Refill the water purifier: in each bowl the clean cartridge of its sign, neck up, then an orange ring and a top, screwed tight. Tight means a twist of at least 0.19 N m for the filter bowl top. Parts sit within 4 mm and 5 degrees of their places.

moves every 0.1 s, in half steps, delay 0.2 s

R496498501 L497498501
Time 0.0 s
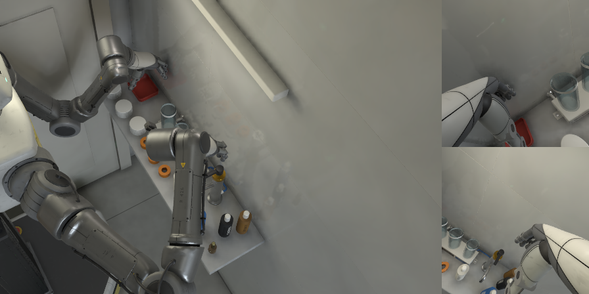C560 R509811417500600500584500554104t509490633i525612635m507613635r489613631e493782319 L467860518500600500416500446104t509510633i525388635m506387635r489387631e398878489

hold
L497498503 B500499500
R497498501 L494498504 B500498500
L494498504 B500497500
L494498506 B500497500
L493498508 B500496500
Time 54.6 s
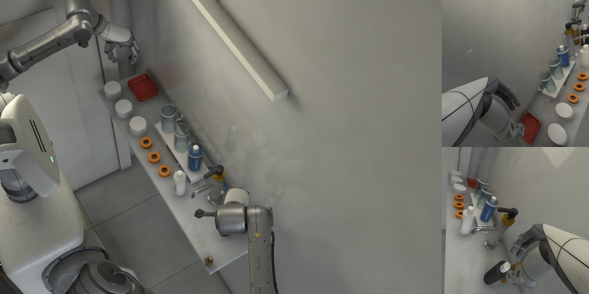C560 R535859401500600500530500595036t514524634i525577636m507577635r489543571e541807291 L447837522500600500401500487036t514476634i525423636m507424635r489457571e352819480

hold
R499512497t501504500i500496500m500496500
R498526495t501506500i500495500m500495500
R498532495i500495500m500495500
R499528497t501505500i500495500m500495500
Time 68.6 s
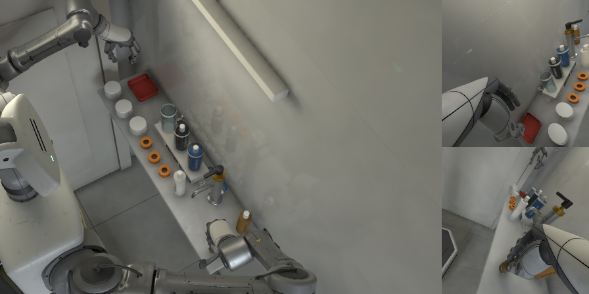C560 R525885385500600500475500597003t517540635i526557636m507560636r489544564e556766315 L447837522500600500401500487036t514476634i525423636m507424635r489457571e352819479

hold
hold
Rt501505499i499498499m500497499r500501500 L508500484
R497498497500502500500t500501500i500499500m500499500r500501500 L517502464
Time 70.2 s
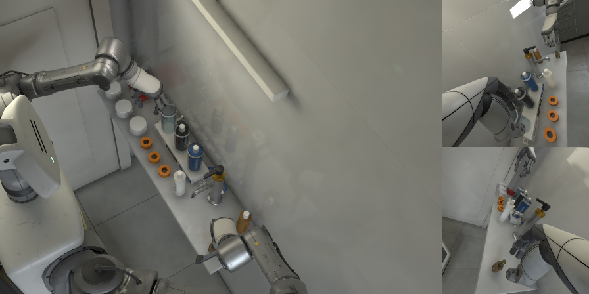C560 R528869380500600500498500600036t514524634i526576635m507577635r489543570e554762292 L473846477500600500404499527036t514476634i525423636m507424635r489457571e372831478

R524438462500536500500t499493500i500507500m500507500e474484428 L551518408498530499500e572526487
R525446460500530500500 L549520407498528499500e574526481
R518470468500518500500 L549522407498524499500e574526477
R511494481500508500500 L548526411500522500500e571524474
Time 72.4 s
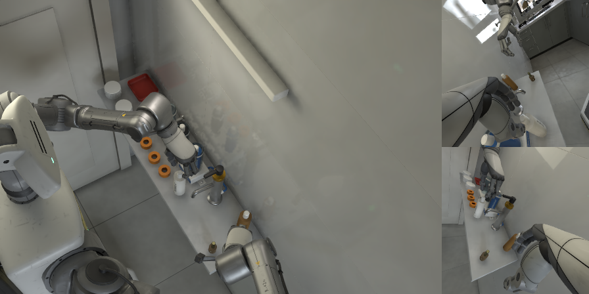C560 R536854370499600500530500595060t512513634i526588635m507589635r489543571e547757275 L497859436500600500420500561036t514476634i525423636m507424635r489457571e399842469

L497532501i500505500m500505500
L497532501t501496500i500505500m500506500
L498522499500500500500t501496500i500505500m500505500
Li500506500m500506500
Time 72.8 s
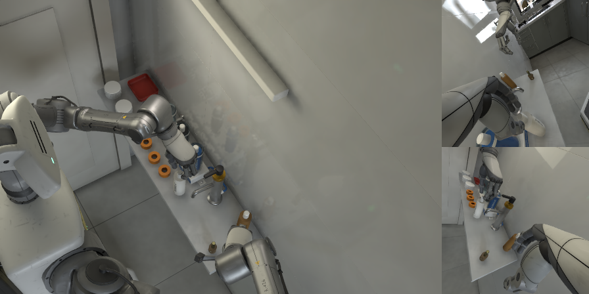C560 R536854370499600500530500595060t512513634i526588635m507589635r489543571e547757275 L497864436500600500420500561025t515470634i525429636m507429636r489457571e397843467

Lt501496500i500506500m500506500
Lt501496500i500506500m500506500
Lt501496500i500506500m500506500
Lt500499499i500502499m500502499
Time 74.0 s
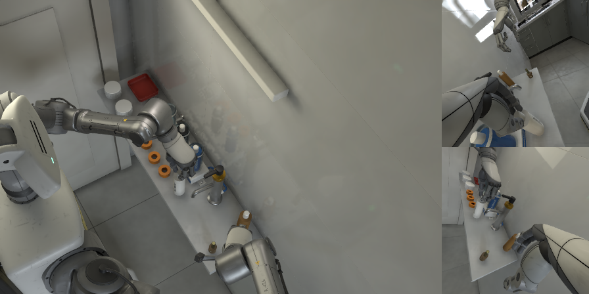C560 R536854370499600500530500595060t512513634i526588635m507589635r489543571e547757275 L497866436500600500420500561011t516465634i525438636m507438636r489456566e397843467

L495472502
L489448513500494500500
L481424525500484500500e502488518
L470412538500472500500e493488519
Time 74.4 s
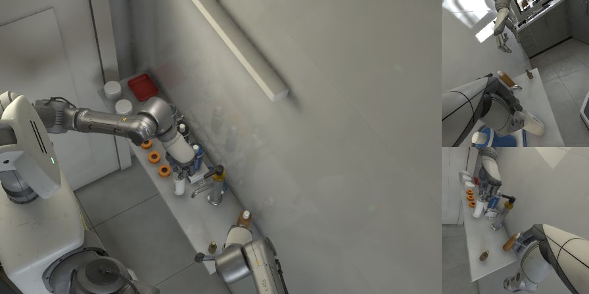C560 R536854370499600500530500595060t512513634i526588635m507589635r489543571e547757275 L496863437500600500420500560011t516465634i525438636m507438636r489455564e397842469

L460410547500466500500e486486521
L457416557500462500500
L457424561499460502500
L465432564501460503500
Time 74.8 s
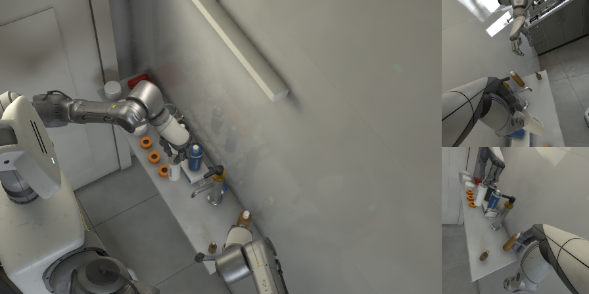C560 R536854370499600500530500595060t512513634i526588635m507589635r489543571e547757275 L490846445501600500410501543011t516465634i525438636m507438636r489455564e394839473

L471438570502460501500
L479446577502460501500
L485454584500460500500e501480522
L495460594500460500500e507480522
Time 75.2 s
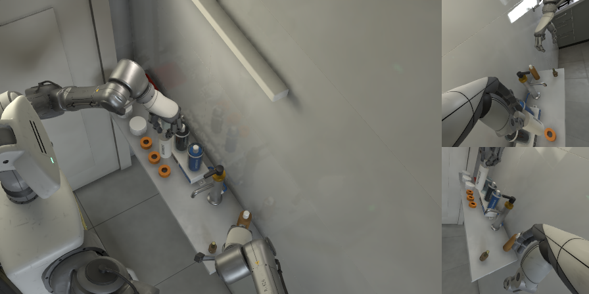C560 R536854370499600500530500595060t512513634i526588635m507589635r489543571e547758275 L484832458500600500401500516011t516465634i525438636m507438636r489455564e391834478

L504466603500462500500e511478523
L511476603502466501500e511476523
L511484595502472501500e510478518
L510496575502482501500
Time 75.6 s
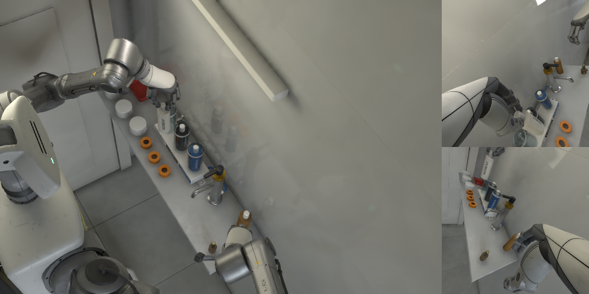C560 R536854370499600500530500595060t512513634i526588635m507589635r489543571e547758275 L483825478500600499401500489011t516465634i525438636m507438636r489455564e392830482

L506508549
L502512526
hold
hold
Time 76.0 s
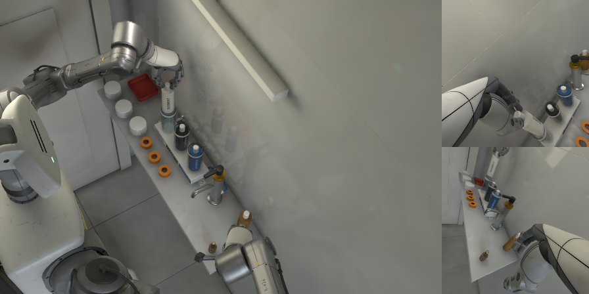C560 R536854370499600500530500595060t512513634i526588635m507589635r489543571e547757275 L485825492500600499402499479011t516465634i525438636m507438636r489455564e392828484

hold
hold
hold
L499498497
hold
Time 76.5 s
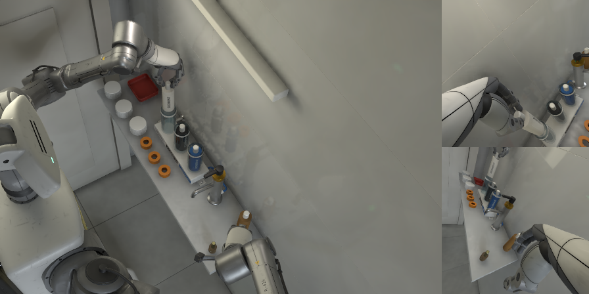C560 R536854370499600500530500595060t512513634i526588635m507589635r489543571e547757275 L485825492500600500402500479011t516465634i525438636m507438636r489455564e391828484

L499498497
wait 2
L498506499
L498512499
L498518499
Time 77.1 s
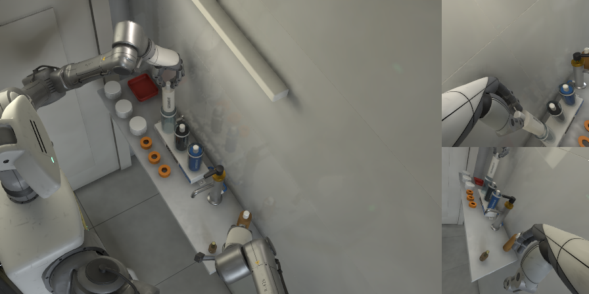C560 R536854370499600500530500595060t512513634i526588635m507589635r489543571e547757275 L485825492500600500402500479011t516465634i525438636m507438636r489455564e391829484

L498518499
L498528499
L498540499
L498558499
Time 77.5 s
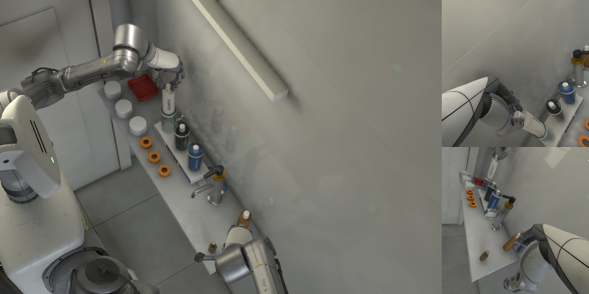C560 R536854370499600500530500595060t512513634i526588635m507589635r489543571e547757275 L485829492500600500402500479011t516465634i525438636m507438636r489455564e390830482

L498570499
L498578499
L498578499
L499568497
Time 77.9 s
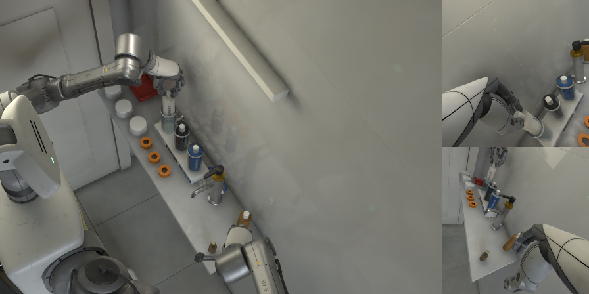C560 R536854370499600500530500595060t512513634i526588635m507589635r489543571e547757275 L486842492500600500402499479011t516465634i525438636m507438636r489455564e385835476

L499554497
L498536499
L498524499
L498510499
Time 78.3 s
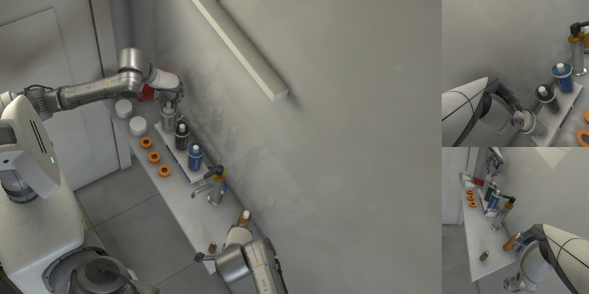C560 R536854370499600500530500595060t512513634i526588635m507589635r489543571e547757275 L486856492500600500402500479011t516465634i525438636m507438636r489455564e382839471

hold
hold
Lt501497499i500501499m500502499
L498498499500502500500t500499500i500501500m500501500
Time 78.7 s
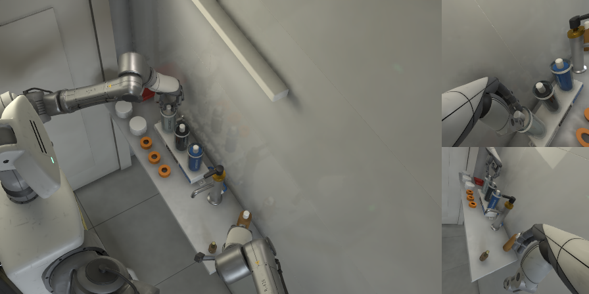C560 R536854370499600500530500595060t512513634i526588635m507589635r489543571e547757275 L486858492500600500402500479012t516466634i526438635m507438636r489455564e382840471

Lt500501500i500499500m500499500
L498496499
L496482494t500501500i500499500m500498500
L492468487500502500500t500501500i500498500e507498505
L482460462500508500500t499504500i500495500m500495500
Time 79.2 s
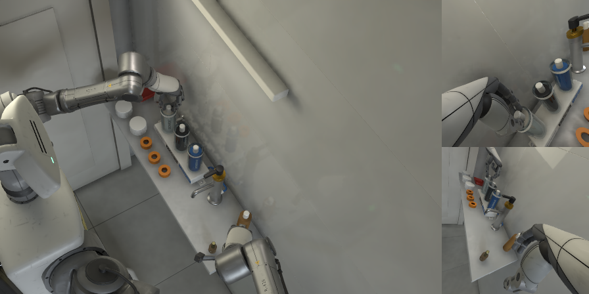C560 R536854370499600500530500595060t512513634i526588635m507589635r489543571e547757275 L486857492500600500402500480015t516467635i526436636m507436636r489455564e382839471

L470466434500514500500t499507500i500491500m500490500r500501503
L461484412500520500500t499509500i500489500m500488500r500501505
L460506401500526500500t498510500i500488500m500489500r500501505
L471530401500528500500t498510500i500489500m500490500r500500504
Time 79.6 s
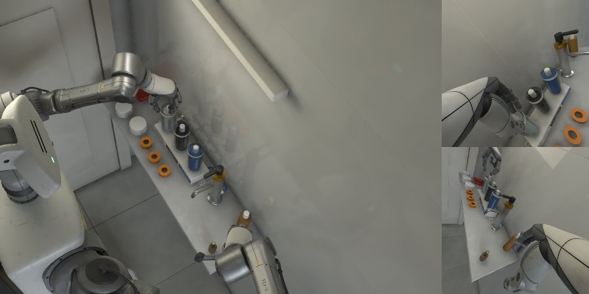C560 R536854370499600500530500595060t512513634i526588635m507589635r489543571e547757275 L481851481500600500401500488031t515474635i526427636m507426636r489456567e378839470

R498498499 L486550406498530499500t498511500i500489500m499490500
L507568420497530501500i500492500m499491500
L521582433497530501500t499504499m500495499e508522471
L526590450498528499500t500500499e512520472
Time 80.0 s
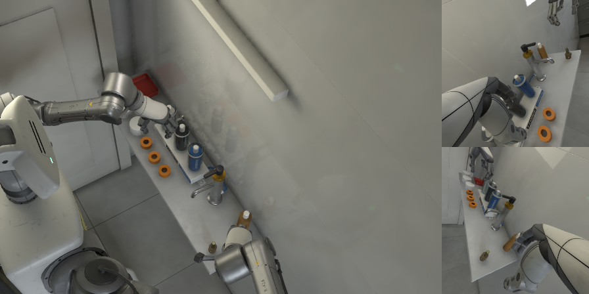C560 R535854370499600500530500595060t512513634i526588635m507589635r489543571e547757275 L478860462500600501400500509057t512487635i526413636m507413636r489456571e373843463

L522594461498526499500
L516588474501520498500
L508580484501514498500
L503560492501508498500
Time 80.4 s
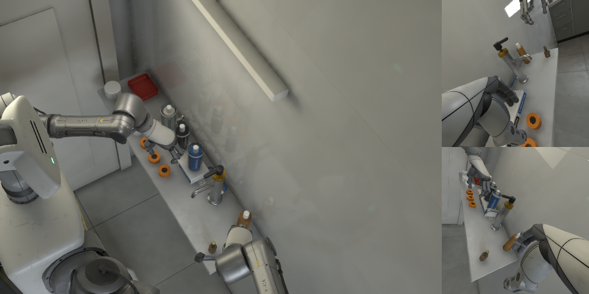C560 R536854370499600500530500595060t512513634i526588635m507589635r489543571e547757275 L483878454500600500404500526059t513487634i526412636m507411635r489456571e375846459

L499540497
L498520499
L498506499
hold
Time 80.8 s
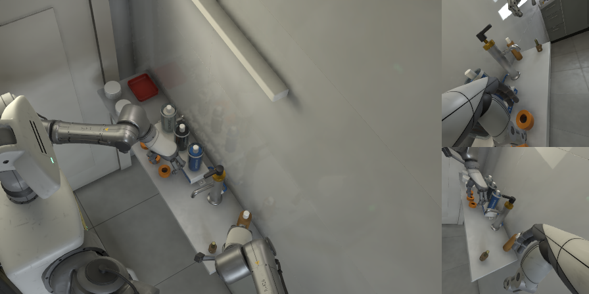C560 R536854370499600500530500595060t512513634i526588635m507589635r489543571e547757275 L484888453500600501405500530059t513487634i526412636m507411635r489456571e374847457

hold
hold
hold
L497498501
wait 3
L497512501t501496500i500504500m500503500
L497524501t501495500i500505500m500505500
L496528499497500501500t501495500i500505499
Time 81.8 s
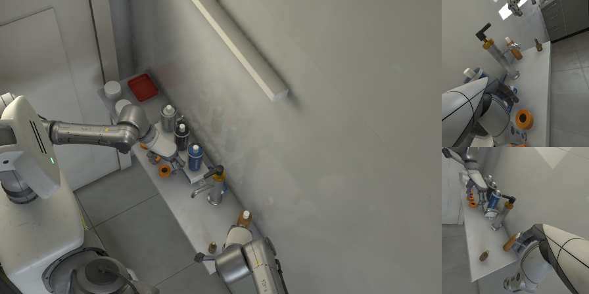C560 R536854370499600500530500595060t512513634i526588635m507589635r489543571e547757275 L484888453500600501404500530058t513486634i526412636m507411635r489456571e374847457

L496524499t501496500i500505499m500505500
L498514499t501496500i500505500m500505500
Lm500504500
Lt500497500i500504500m500504500
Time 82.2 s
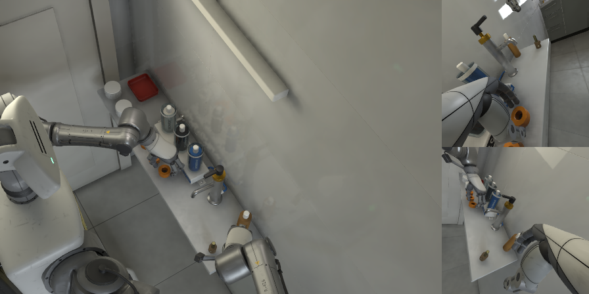C560 R536854370499600500530500595060t512513634i526588635m507589635r489543571e547757275 L484894453500600499404500530046t514480634i526419635m507418635r489456571e374847456

Lt500497500i500504500m500504500
Lt500497500i500504500m500504500
Lt500501500i500499500m500504500
Lm500505500
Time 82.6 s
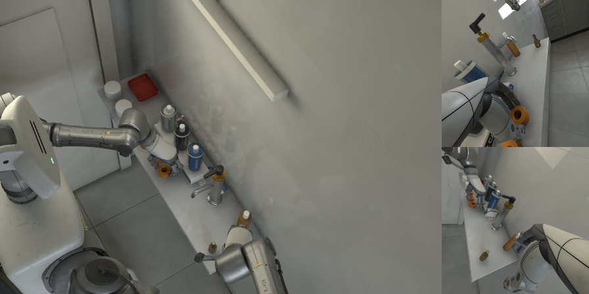C560 R536854370499600500530500595060t512513634i526588635m507589635r489543571e547757275 L484894453500600499404500530037t514478634i526424635m507424635r489456571e374847456

Lt500496500i500502500m500501500
Lt501494500r500500497
Li500503500
Lt500495499i499503499m500502499r500500497
Lm500503499r500499497
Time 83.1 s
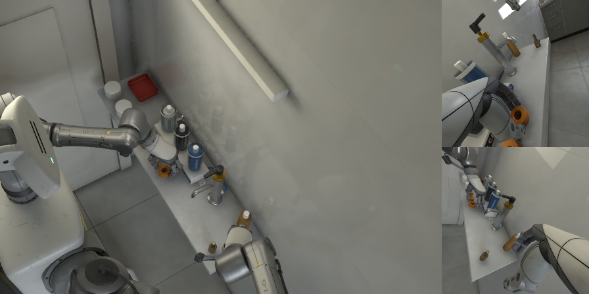C560 R536854370499600500530500595060t512513634i526588635m507589635r489543571e547757275 L484894453500600499404500530036t514477634i526424636m507424636r489456569e374847456

L498496499
L498480499i500503500
L499460497
L499432496e510496514
L501408492e519494519
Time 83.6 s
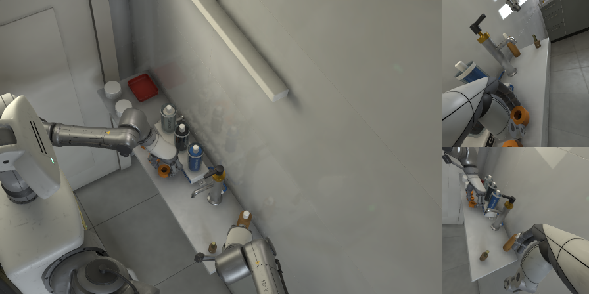C560 R536854370499600500530500595060t512513634i526588635m507589635r489543571e547757275 L484891453500600500404500530036t514477634i526425635m507425635r489455566e374847457

L505392487t500494499
L508388484r500500499
L520390486t500493499
L534394493t500493499r500500499
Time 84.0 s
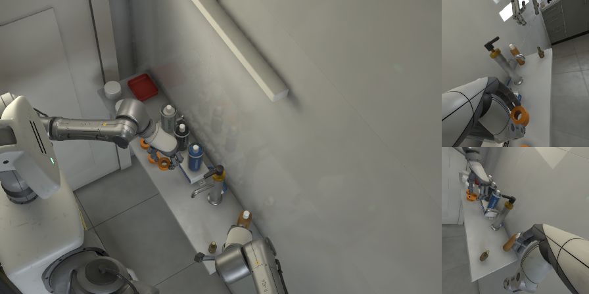C560 R536854370499600500530500595060t512513634i526588635m507589635r489543571e547757275 L485873451500600500404500530036t514477634i526425636m507425635r489455566e378845461

L559410506t500494499
L577428516e608476536
L583450523e601478525
L576470525e583480516
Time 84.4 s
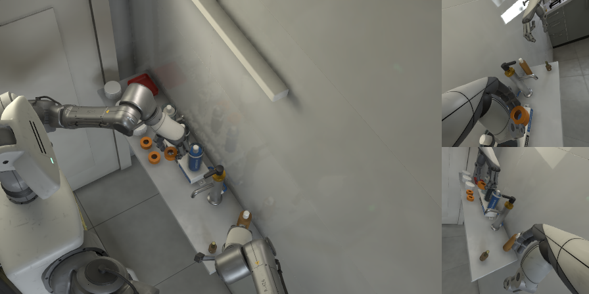C560 R536854370500600500530500595060t512513634i526588635m507589635r489543571e547757275 L494853450500600500404500530036t514477634i526425636m507425635r489455564e396841470

L555492519
L532504511
L511508504
hold
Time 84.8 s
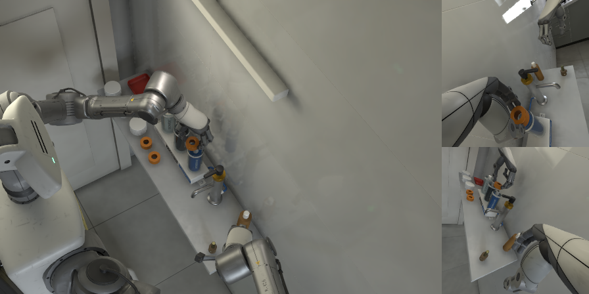C560 R536854370499600500530500595060t512513634i526588635m507589635r489543571e547757275 L508849455499600499405499530036t514477634i526425636m507425635r489455564e408838472

hold
hold
L500506500
L500512500
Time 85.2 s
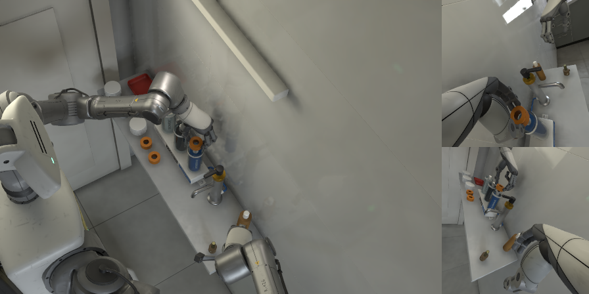C560 R536854370499600500530500595060t512513634i526588635m507589635r489543571e547757275 L509850455500600499404500530036t514477634i526425636m507425635r489455564e408838472

L498518499
L498520499
L497520501
L497520501
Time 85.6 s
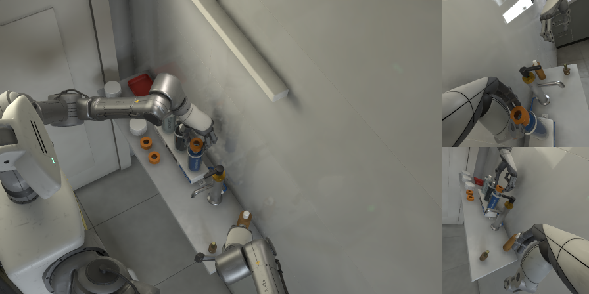C560 R536854370499600500530500595060t512513634i526588635m507589635r489543571e547757275 L509853455500600499404500530036t514477634i526425636m507425635r489455564e407839471

L497520501
L498518499
L496510499
hold
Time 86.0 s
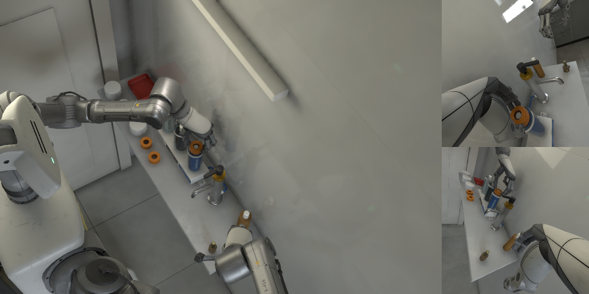C560 R536854370499600500530500595060t512513634i526588635m507589635r489543571e547757275 L509857455500600499404500530036t514477634i526425636m507425635r489455564e406840470

hold
hold
L497498501500502500500t500497500i500502500m500501500
L497498501500504500500t500501500i500501500m500501500
Li500499500m500499500
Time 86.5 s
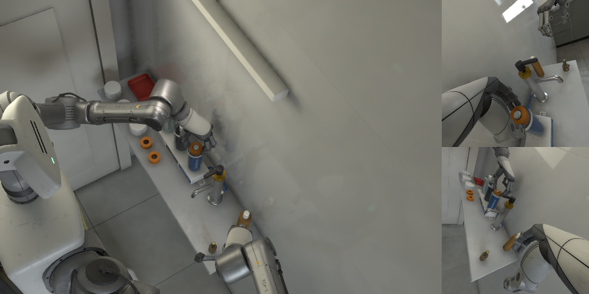C560 R536854370499600500530500595060t512513634i526588635m507589635r489543571e547757275 L509858455500600499405500530036t514477634i526425636m507425635r489455564e405841470

L498496499
L496482501t500501500i500498500m500498500
L489466502i500498500m500498500
L465452509t499504500i500495500m500495500
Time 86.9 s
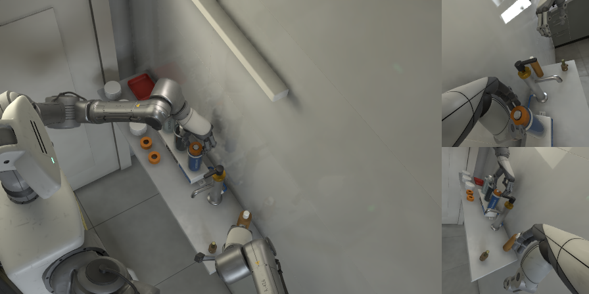C560 R536854370499600500530500595060t512513634i526588635m507589635r489543571e547757275 L509858455500600499405500531038t514478634i526423636m507424635r489455564e406840471

L439452517t499507500i500491500m500491500r500501503
L415472525t499508500i500490500m500490500r500501505e433494515
L403502528500500500500t499505500r500501505
L403532528r500500503
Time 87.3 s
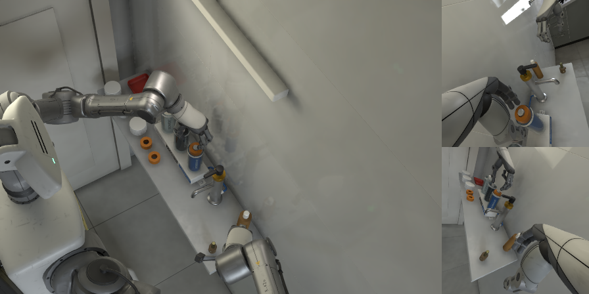C560 R536854370499600500530500595060t512513634i526588635m507589635r489543571e547757275 L501849458500600500405500531052t513484634i526416636m507416635r489456566e398838474

L412556527r500500502
L426576523
L443588518500498500500
L460598511
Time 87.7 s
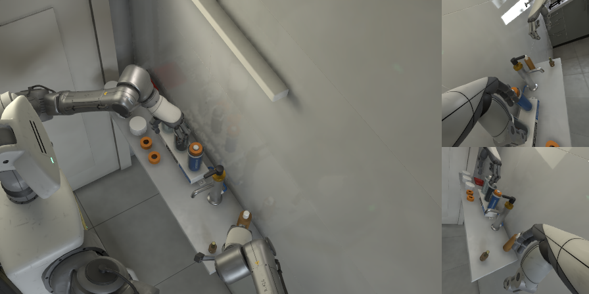C560 R535854370499600500530500595060t512513634i526588635m507589635r489543571e547757275 L483857463500600500405500531060t512487634i526411636m507411635r489457571e376839471

L473600505e463520455
L482594502
L489580502
L494558500
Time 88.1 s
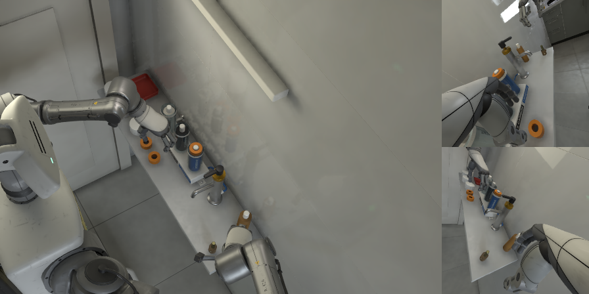C560 R536854370499600500530500595060t512513634i526588635m507589635r489543571e547757275 L475876465500600500405500530060t512487634i526411636m507411635r489457571e367842462

L498538499
L498518499
hold
hold
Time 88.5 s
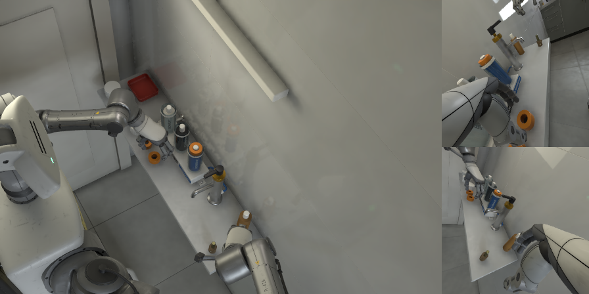C560 R536854370499600500530500595060t512513634i526588635m507589635r489543571e547757275 L474888466500600500405500530060t512487634i526411636m507411635r489457571e366843459

hold
L499510497t501496500i500503500m500504500
L499524497t501495500i500505500m500505500
L499528497t501495500i500505500m500505500
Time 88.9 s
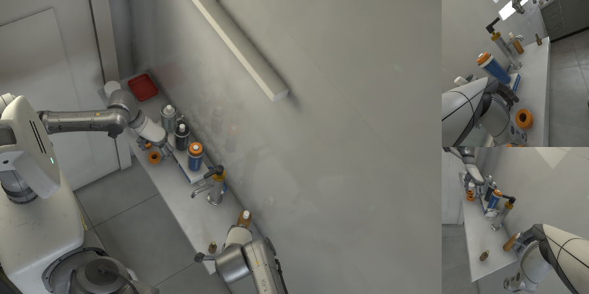C560 R536854370499600500530500595060t512513634i526588635m507589635r489543571e547757275 L474889466500600500405500530058t512487634i526412636m507412635r489457571e366843459

L496524499502500501500t501496500i500506500m500505500
L498514499t501496500i500506500m500505500
Lt501496500i500506500m500505500
Lt501496500i500507500m500505500
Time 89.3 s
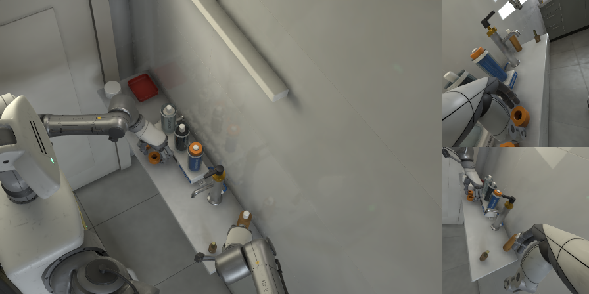C560 R536854370499600500530500595060t512513634i526588635m507589635r489543571e547757275 L474894465500600500405500530045t513481634i526420636m507419635r489457571e366844458

Lt501496500i500507500m500505500
Lt501496500i500507500m500505500
Lt500501500i499501499m500505500
Lt500497500i499504499m500501500
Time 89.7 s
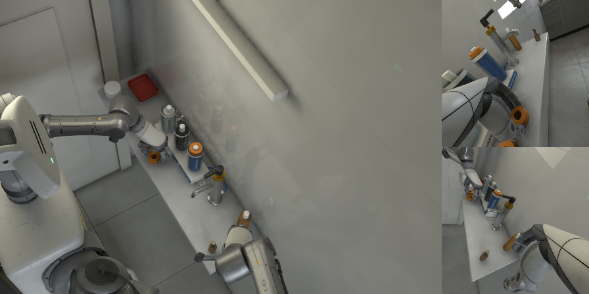C560 R536854370499600500530500595060t512513634i526588635m507589635r489543571e547757275 L474894465500600501405500530036t514478634i526426636m507425636r489457571e366844458

Lt501492499i499505499m500501499r500500498
Lt501491499r500500497
Lt501491499m499503499r500500497
Lt501493499i499505499r500500497
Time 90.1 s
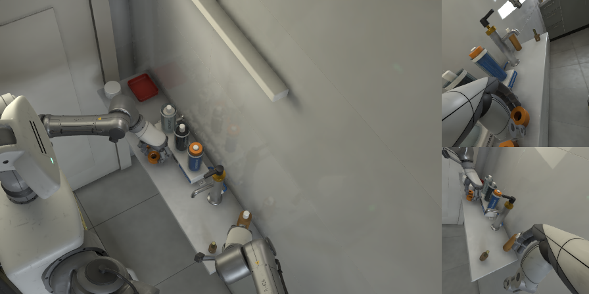C560 R536854370499600500530500595060t512513634i526588635m507589635r489543571e547757275 L474894465500600501405500530035t514478634i526427636m507426635r489457569e366844458

Li499506499r500500497
L498496499
L498482499t500493499r500499498
L498460499
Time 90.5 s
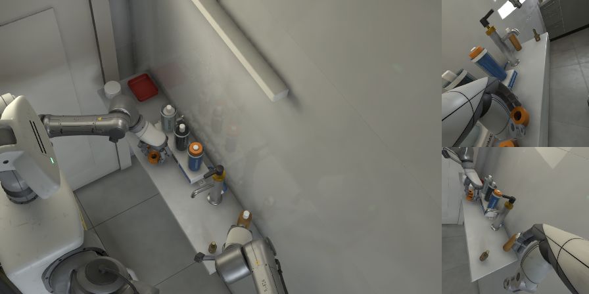C560 R536854370499600500530500595060t512513634i526588635m507589635r489543571e547757275 L474894465500600501405500530035t514478634i526427636m506426635r489457566e366844458

L499432502e506490519
L502410501
L506398502
L511390504t500492499i500505499r500499499
